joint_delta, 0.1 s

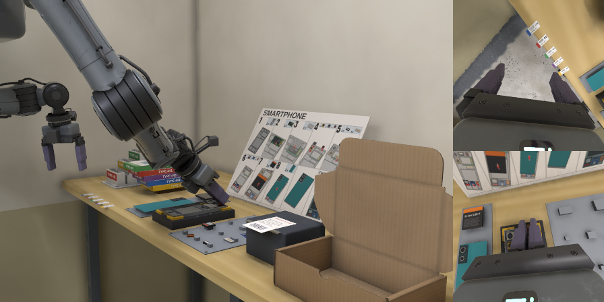R joints 22 31 -67 89 18 -52 -123, 544 -145 872, 72 -2 -69, -3 -100 0, 10. L joints -32 1 1 131 -12 -92 -131, 273 243 928, 12 3 -99, 59 -81 5, 94. Torso joints 572. Base. Camera -178 -1126 1180, 60 79 -15, 80 -60 0

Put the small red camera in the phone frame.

R500498499495501504501522 L500501499500500500501500 B500500500
